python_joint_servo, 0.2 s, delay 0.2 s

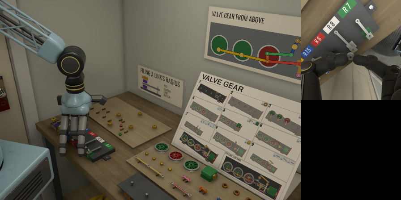R joints -56 59 -65 133 -98 -52 -80, 520 19 71, 0 0 -100, -98 -22 -1, 8, tips 0 -17 158, 30 106 170, 0 14 160, -30 106 171. Torso joints 597. Base. Camera -212 -430 612, 87 23 -44, 26 -97 1
arm.servo_j([-0.974, 1.038, -1.134, 2.326, -1.717, -0.911, -1.402])
arm.gripper.move(0.008)
arm.move_thumb(0.000, -0.017, 0.158)
arm.move_index(0.030, 0.106, 0.170)
arm.move_middle(0.000, 0.014, 0.160)
arm.move_ring(-0.030, 0.106, 0.171)
torso.move(0.597)
base.move(0.000, 0.000, 0.000)

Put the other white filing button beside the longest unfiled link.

arm.servo_j([-0.970, 1.051, -1.112, 2.338, -1.692, -0.902, -1.420])
arm.gripper.move(0.000)
arm.move_thumb(0.000, -0.015, 0.156)
arm.move_middle(0.000, 0.010, 0.158)
